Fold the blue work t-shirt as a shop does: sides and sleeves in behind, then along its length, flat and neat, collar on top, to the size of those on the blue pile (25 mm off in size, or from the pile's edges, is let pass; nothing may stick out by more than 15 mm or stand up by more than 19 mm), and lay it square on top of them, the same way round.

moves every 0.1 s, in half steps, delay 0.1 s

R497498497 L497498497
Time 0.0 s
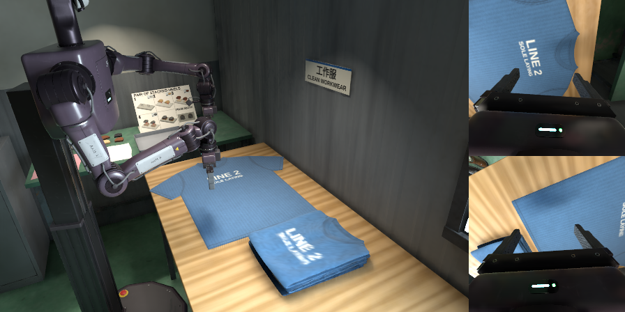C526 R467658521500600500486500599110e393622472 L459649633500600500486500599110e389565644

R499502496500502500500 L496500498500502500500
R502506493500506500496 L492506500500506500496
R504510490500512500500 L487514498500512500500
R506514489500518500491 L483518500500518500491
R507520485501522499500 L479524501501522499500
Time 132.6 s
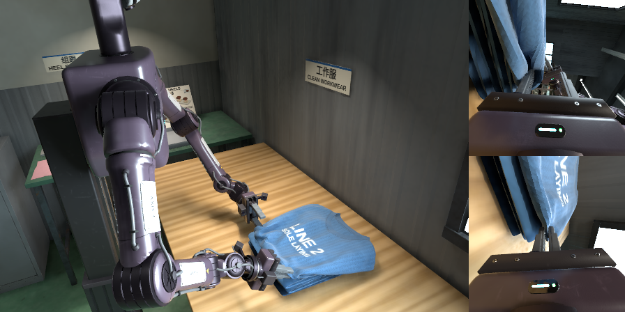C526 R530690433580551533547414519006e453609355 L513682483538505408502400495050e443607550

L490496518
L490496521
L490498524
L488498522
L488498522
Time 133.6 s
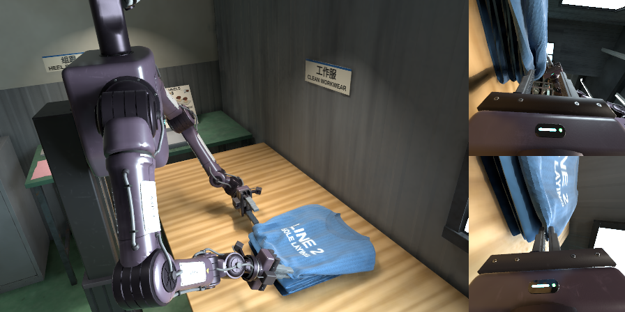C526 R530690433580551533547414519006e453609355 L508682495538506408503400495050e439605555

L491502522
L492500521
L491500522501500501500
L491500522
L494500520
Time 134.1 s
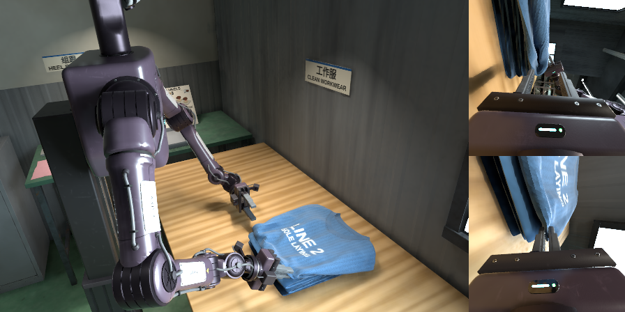C526 R530690433580551533547414519006e453609355 L506683502538508408504400493050e438603557

L495500515
L497500511
L496500507503500500500
L497498503
hold
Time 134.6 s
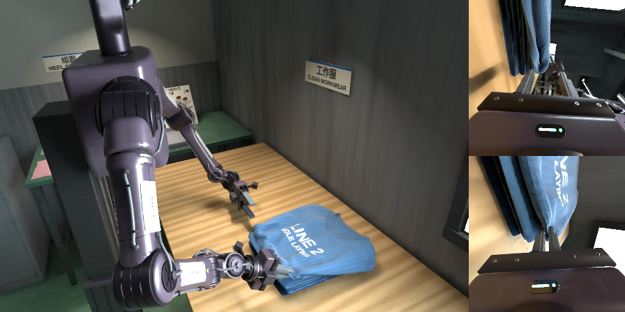C526 R530690433580551533547414519006e453609355 L505683505538509408504400492050e437603557

hold
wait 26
L496498498501500501500
L493496498504500504500
L493494498508498506500e508478520
L490494498510498507505
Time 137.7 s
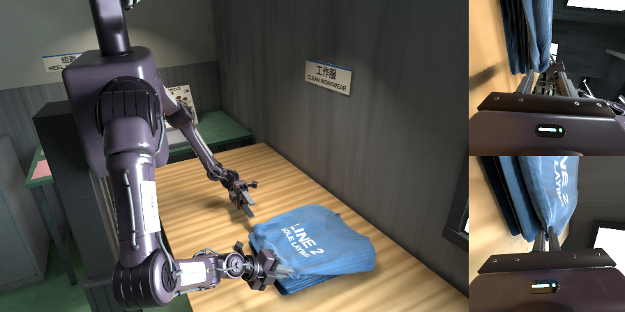C526 R530690433580551533547414519006e453609355 L505683505539513409506401488050e438600560

R499498499 L487492498510498510500
L486492500512496513503
R499496499501500499500 L483492500517496515500
L482490498518496516500
L482490498518496516500
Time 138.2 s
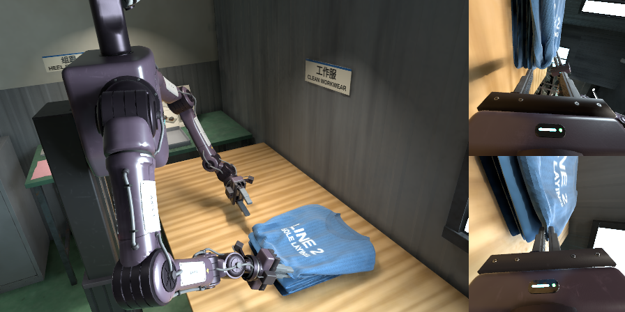C526 R530690433580550533546413519006e453608355 L501681505539530413519405476054e439587570

R499498499 L480490500519496517500
R499496499 L482490501521496519500
L482492501521496519503
R499496499 L483492500519494517500
L483492500519494517504e484472515
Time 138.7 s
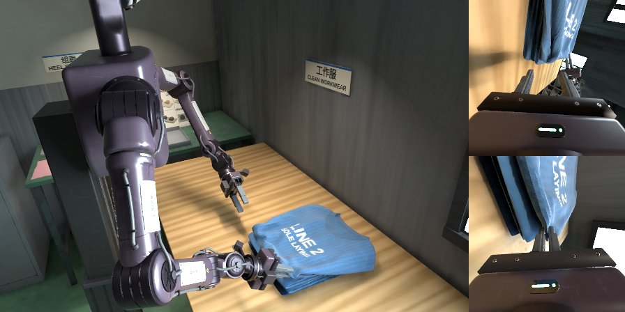C526 R530689433580550533546413519006e453608354 L496679505536553423537416460053e437574577

R497496500 L483494500519496517500
R497496500 L483494500519496517505
R499496499500500497500 L484494501519496517500
L484496501519496517500
R499498499 L486496503521496519500
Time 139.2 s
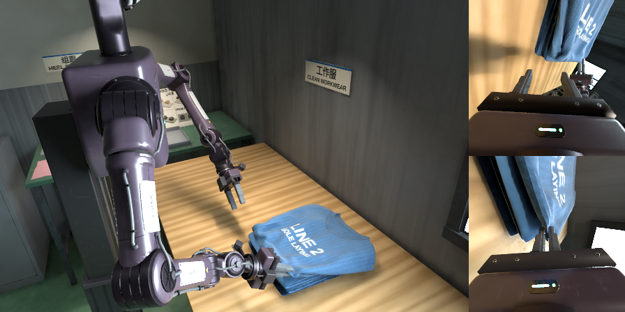C526 R530688433581549533545413519006e453608354 L492677506529571436552432448058e435568580

L487498501519494517500
R499496499 L490498501517488515505
L492498500514482512500
R499496499 L494498497511476506497
R497496500 L493498493510472502500
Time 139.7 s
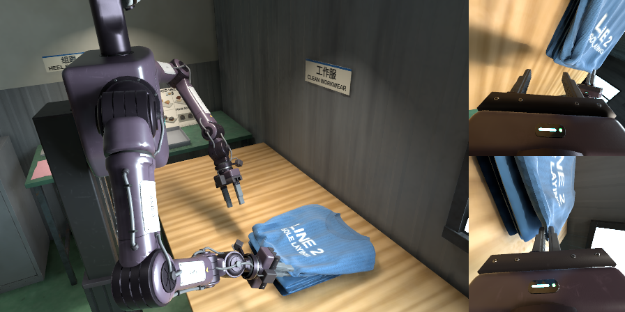C526 R530688433581549533545413519006e453608354 L490677506527583452567448447063e435566580

R497496500 L495498491510470502500
R499496499 L497498489508470503500
L497498486507470502500
R500496500501500499500 L498498483508470500500
L496498482510470502500
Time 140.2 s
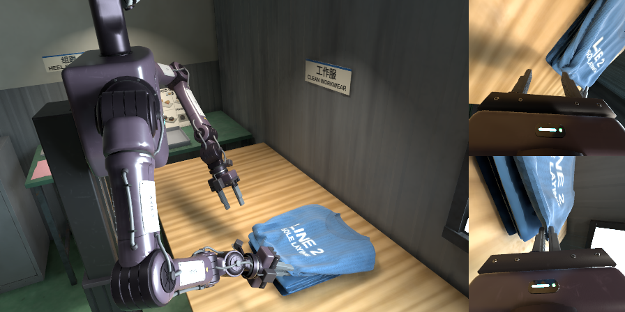C526 R530687433581549533545413519006e453608354 L489677503537587468581453465060e435569579

R497496500 L498498480510470502500e527518488
L496498479508470500500e530520485
R499496499 L499498479508470500500
L499500479510470502500
R499496499 L496500479510470502500
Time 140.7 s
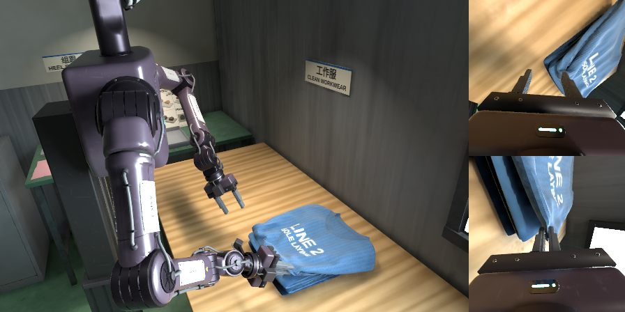C526 R530686433581549533545413519006e453608354 L489677498542590488589456486060e443576574

L498500477508470503500
R499496499501500499500 L499500479508470503500
L499498479510470502500
R499496499 L498498480510470502500
L500498483510472499500
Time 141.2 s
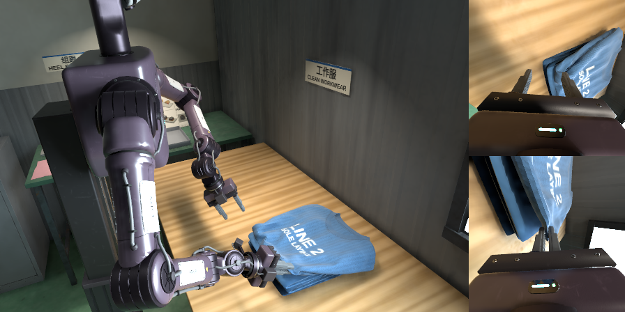C526 R531686433581548533544412518006e453608353 L489677492541591508590458509060e446591564

R497496500 L500498483507476496500
R497496500 L502500482506484489500
L505500482506492483500
R500496500 L510500485505496479500
L510502482505496479500
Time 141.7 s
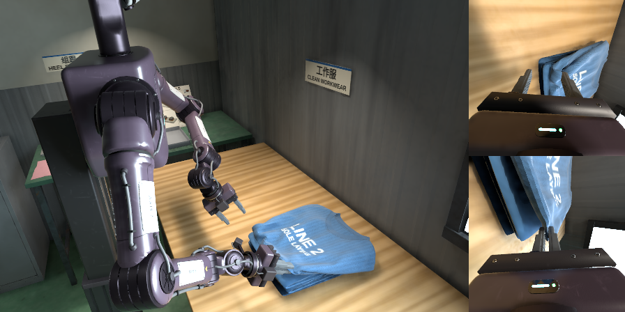C526 R530685433581548533544412518006e453607353 L491677487550585519583447518060e453595556

L512504483505496479500
R497496500500500497500 L509506483503496480500
R497494500 L512506483505496479500
R496494501 L512506483505496479500
L513508482505496479500
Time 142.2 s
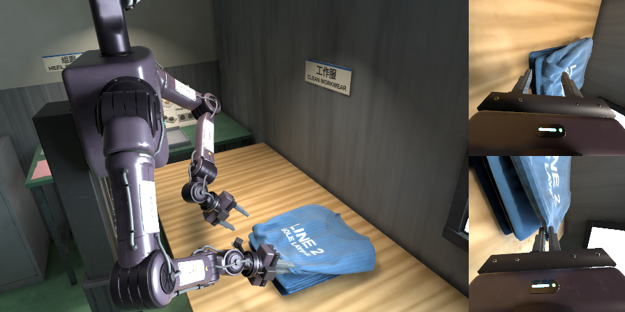C526 R531684433582547533543412519006e453607353 L495678482565572525569430519060e468593544

L513510482503496480500
R499496501 L515508483503498480500
L516508485505498479500
L516510485506496480500
R497496500 L513510485505496482500
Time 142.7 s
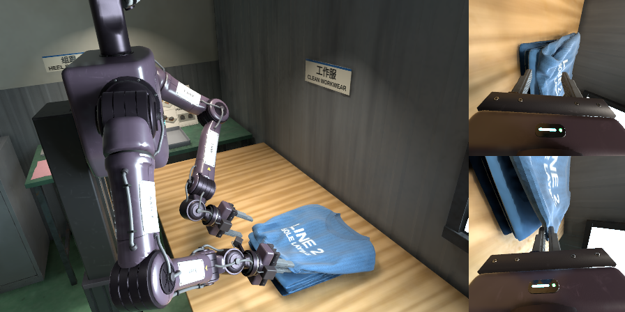C526 R531684433582547533544412518006e453607353 L500681477577556530554417517060e474595529

R497496500501500499500 L512510486503496483500
L512508489503498486500
R499498501 L510506490502498487500
L507506493502498490500
L504504496502498493500
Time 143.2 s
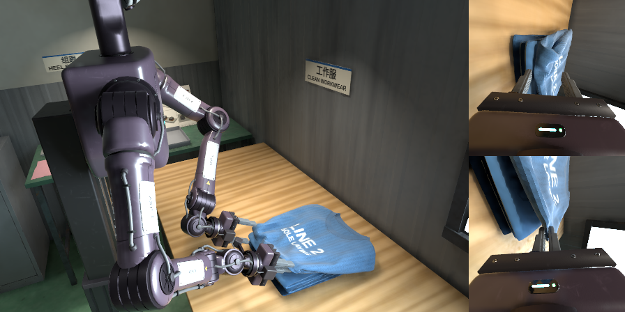C526 R531684433582547534543412518006e453607353 L503684474583545534542411516060e474598519

L503502497500500494500
L501500499
L499498499501500499500
hold
hold
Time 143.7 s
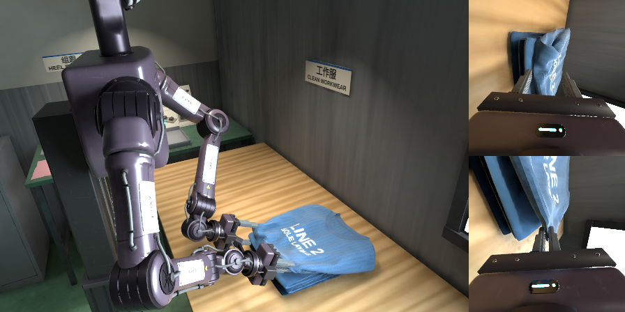C526 R531684433582547534543412518006e453607353 L504684473584542534539409515060e474599516

hold
hold
L497500503
L497500506
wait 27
L499502501500500497500
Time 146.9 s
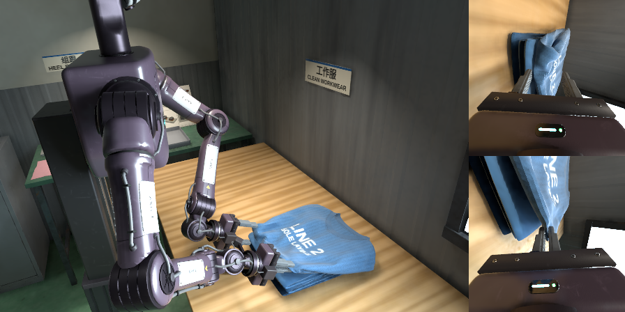C526 R531684433582547534543412518006e453607353 L504684473584542534539409515060e474598517

L501502501500500494500
L503504503502500493500
L504506504503500492500
L506504506503500492500
L507502504503498492500
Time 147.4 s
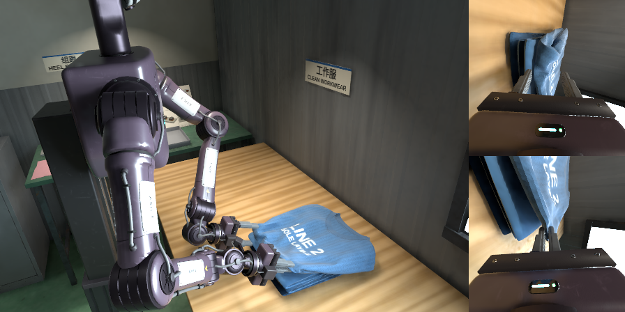C526 R531684433582547534543412518006e453607353 L506686474587536535533407514060e473600513

L508500506503498492500
L508500506502500493500
L507500504
L507498504
L511498506
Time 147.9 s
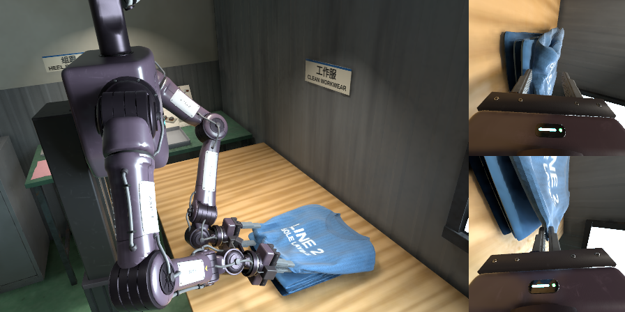C526 R531684433582547534543412518006e453607353 L508686475588531536529405513060e473600511

L513500507
L513500507
L510498507
L508498506
L508500506
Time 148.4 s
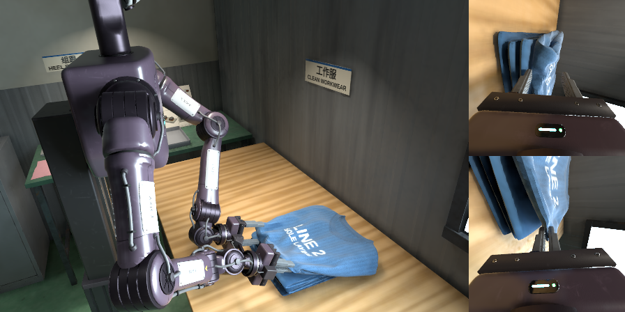C526 R531684433582547534543412518006e453607353 L511686476588531536529405512060e474599512

R496496501 L507500504
L508500506
R499498501 L499500501
L494500500
hold
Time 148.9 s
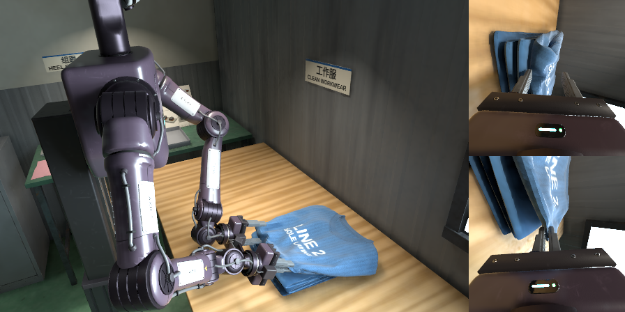C526 R531684433582547534543412518006e453607353 L512686477588531536528405512060e474599512

hold
hold
hold
L497498500498500504500
L499498501496500510500
L501498504494500514500
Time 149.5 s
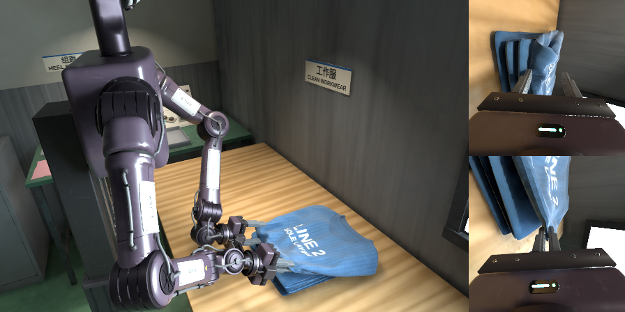C526 R531684433582547534543412518006e453607353 L512686476587533536531406513060e475598514

L503498503493500518500
L504500502491500522500
L504500502490500524500
L504500502490500524500
L501502501490500524500
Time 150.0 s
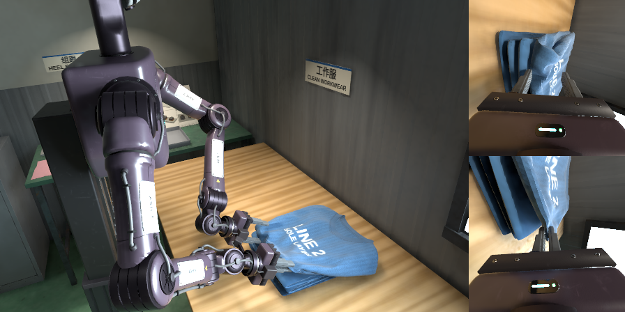C526 R531684433582547534543412518006e453607353 L513686477578553532549415520060e475595525

L501504501491500522500
L503504503491500522500
L503504503491500522500
L503504503490500521500
L503504503490500521500
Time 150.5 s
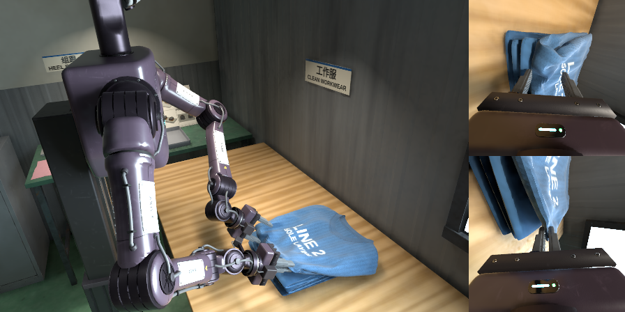C526 R531684433582547534543412518006e453607353 L515687477564572527566430527060e470596535

L503502503491500520500
L501502504494500514500
L498502504496500510494
hold
L497500500499500501488
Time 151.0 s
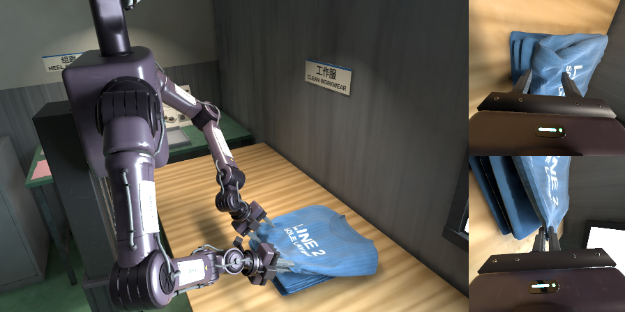C526 R531684433582547534543412518006e453607353 L516688477553582522576443532060e465599539

L496502498
L494502500500500500485
L494502500
L494502500500500500494
L494502500
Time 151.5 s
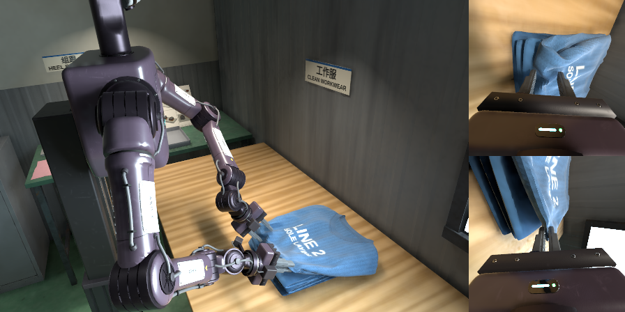C526 R531684433582547534543412518006e453607353 L515689477553582522576443532037e465599538

L494502500501500499494
L494502500
L494502500500500500490
L494502500500500500490
L494502500499500499496
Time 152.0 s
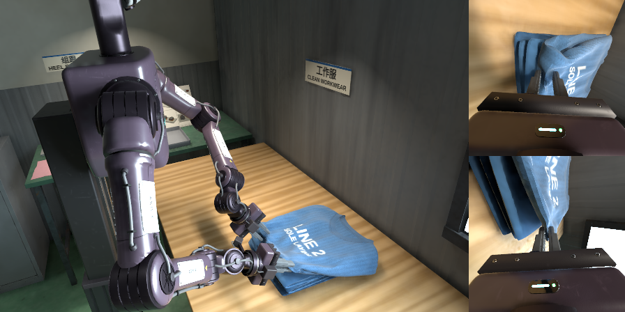C526 R531684433582547534543412518006e453607353 L514690477553582522576443531020e465599538

L496502498
L496502498500500500492
L494502500500500500492
L492504500500500500495
hold
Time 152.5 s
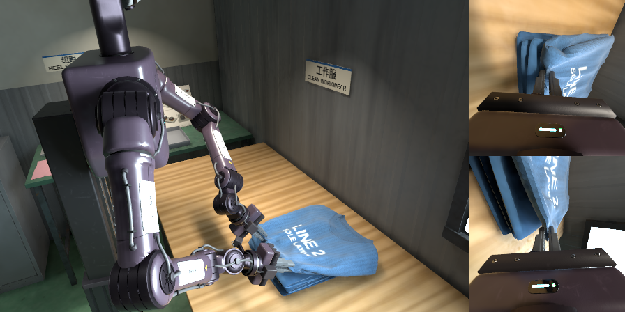C526 R531684433582547534543412518006e453607353 L513691476553582522575442531008e466599537

hold
hold
hold
hold
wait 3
Le484510507
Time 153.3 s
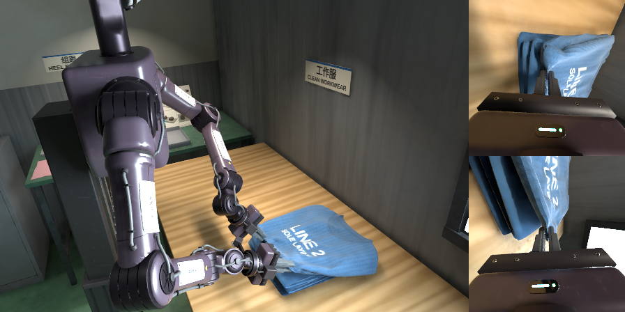C526 R531684433582547534543412518006e453607353 L513691476553582522575442531005e466599537

Le473518512
Le471518511
Le474516508
R499498501499500501500 L499498501e481512507
R501496501497500506500 L503492503502500496500e496502504
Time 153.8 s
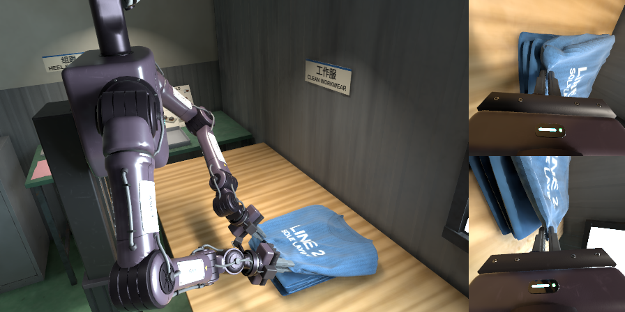C526 R531684433581547533544412519006e453607353 L513691476553582522575442531005e459604540

R504492502497500508500 L504484504503500494500
R506488503497500511500 L504478504503500494500
R508482506497500511500 L506474506502500496500
R510478507494500511500 L510468507502500496500
R511474509494498511500 L513464507502498496500
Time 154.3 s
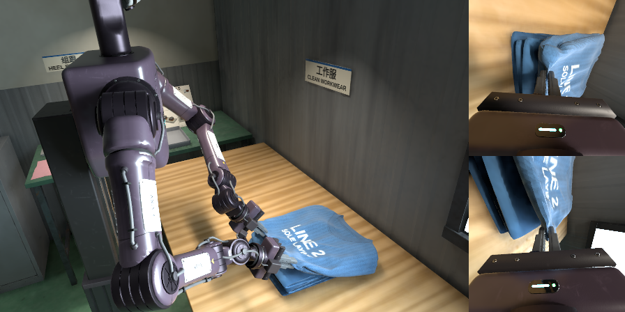C526 R533680434576556531552417522006e456604350 L515685477557579524573439530005e460602542

R515470507495498513500 L514462509502498496500
R517466509495500513500 L515458510503498494500
R520462509497500511500 L520452509502500493500
R521462510497500511500 L522450512502500493500
R521460510496500510500 L524452513503500492500
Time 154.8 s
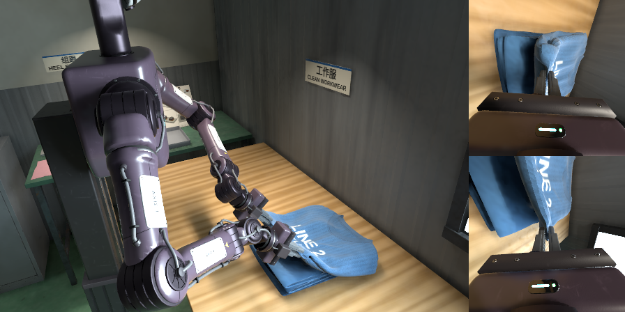C526 R539671436569566530561425526006e460601347 L520673480560576525570435530005e460599546

R521460510497502508500e524494502 L525452512504502490500
R524460513498502507500 L527450513503502492500
R525458512497502506500 L528452515503500494500
R525456512 L527454513502500496500
R527454513 L527456513
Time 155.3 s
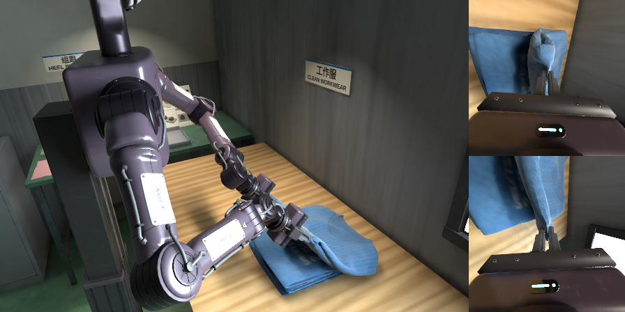C526 R546660439566570527565429527006e465600348 L528660483565571527566430527005e461596549

R527454513 L527454513
R527454513e518504516 L527454513
R527456513e517510520 L528456512
R527454513e506524530 L528456512
R524454513e498534538 L525454512
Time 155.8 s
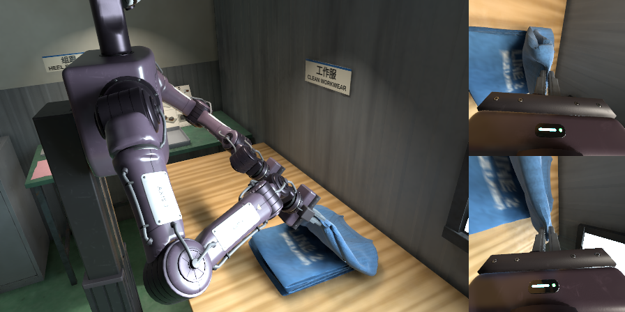C526 R555647443566570527565429527006e468603353 L537648486565571526566430527005e457599549

R522454512e496536545 L524452513
R522454512e496536551 L522452512
R522452512e499536557 L521452510
R521452510e501536562 L521452510
R521450510e503534569 L520452512
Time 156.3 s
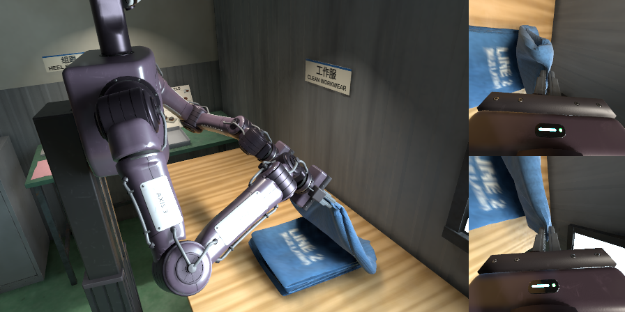C526 R562635446566570527565429527006e467612366 L544635489565571526566430527005e454604545

R520450512e508528572 L521450513
R518452513e517518567 L520450512
R518452513e525510564 L520450512
R518450510e530506566 L518450510
R518450510e530502569 L517450512
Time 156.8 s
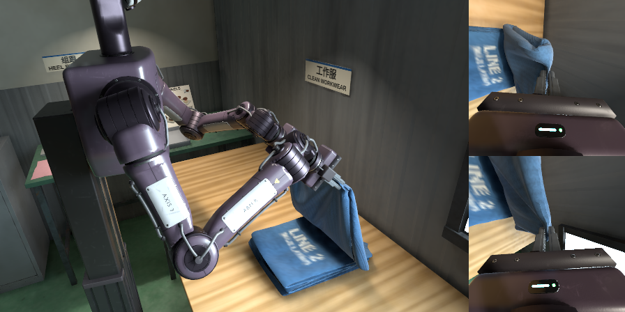C526 R568621449566570527565429527006e471618384 L550622493565571526566430527005e454608538

R517450512e528498570 L515452510
R514452512e527494566 L514454512
R511458509e524490560 L513458510
R510462507e523488553 L511462509
R508466506e520488544 L508466506
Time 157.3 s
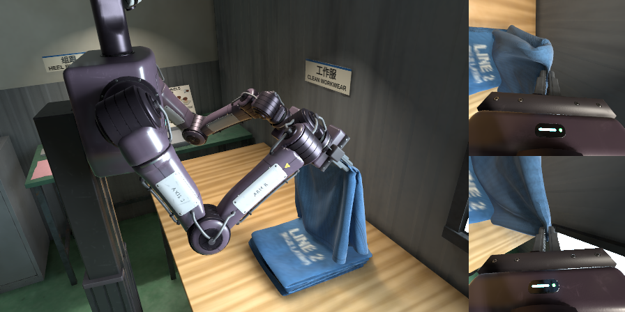C526 R572610451566570527565429527006e476617401 L555610495565571526566430527005e457609531

R506470506e518488536 L506472506
R504476504e515488527 L504478504e510492499
R503482503e514490517 L503480503e508492503
R500488500e511492509 L500486503e507494502
R499492501e508494503 Le506496500
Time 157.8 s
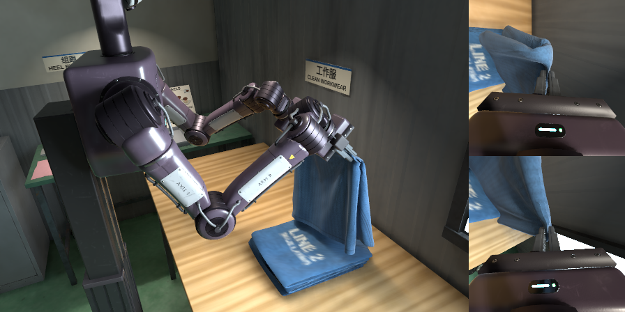C526 R574604452566570527565429527006e479615409 L557605496565571526566430527005e459608530

Re506496497
hold
R496498498 L497498500
hold
hold
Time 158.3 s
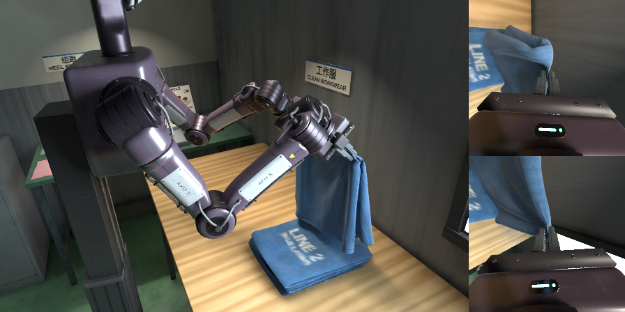C526 R574604453566570527565429527006e479615409 L557605496565571526566430527005e459608530

L499496499
L497496497
hold
hold
hold
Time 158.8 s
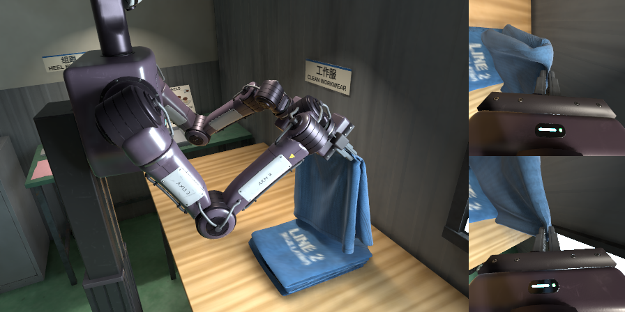C526 R574604452566570527565429527006e479615409 L557604496565571526566430527005e459608530

hold
B499503501
B497509502
B494518504
B491527507
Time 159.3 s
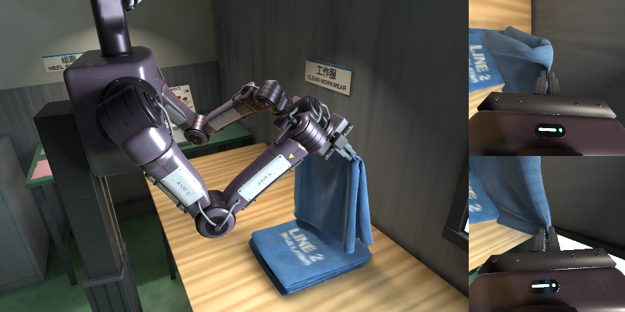C526 R573604456566570528565429527006e477615413 L555604499565571527566430527005e456608533

B489536509
B487543510
B484549512
B482553513
B481557514
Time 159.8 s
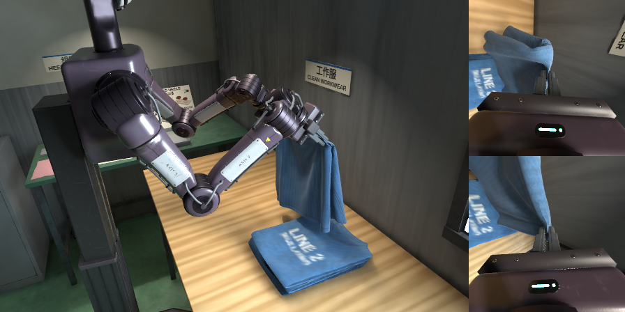C526 R558604486564570530564429530006e465615438 L538604529564571530564430530005e439608557

B481560514
B480561515
B480560515
B481558515
B482555514
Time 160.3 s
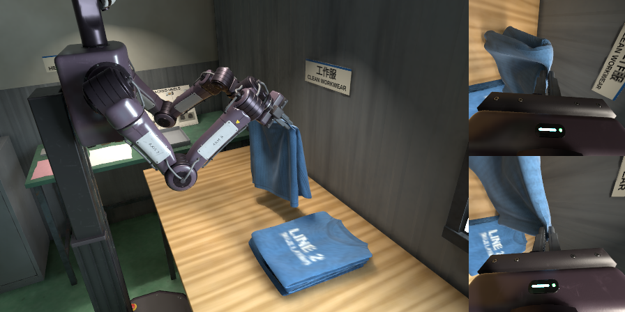C526 R537604524563570534562429533006e446615470 L514604566562571533562430534005e414608588

B483551512
B485546511
B487539510
B490531508
B493523505
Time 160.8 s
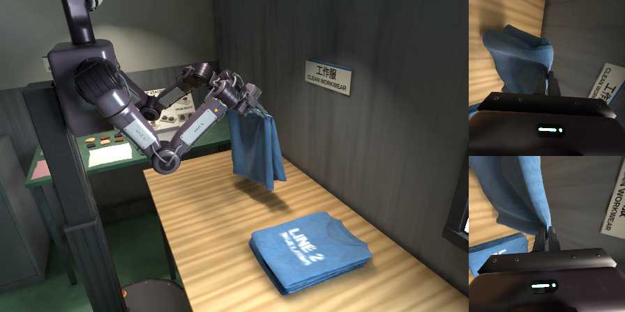C526 R520604551561570536560429536006e432615493 L496604591561571535561430537005e395608609

B496515503
hold
hold
hold
hold
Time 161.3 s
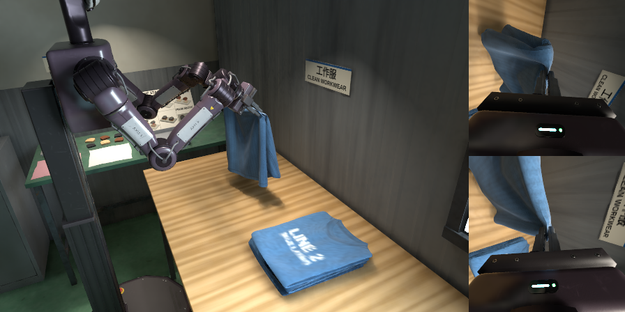C526 R518604554561570537560429536006e430615496 L494604594560571536561430537005e393608613

hold
hold
hold
hold
hold
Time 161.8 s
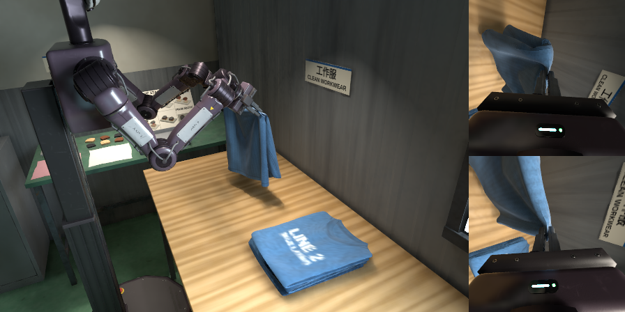C526 R518604554561570537560429536006e430615496 L493604595560571536561430537005e392608613

hold
hold
hold
hold
hold
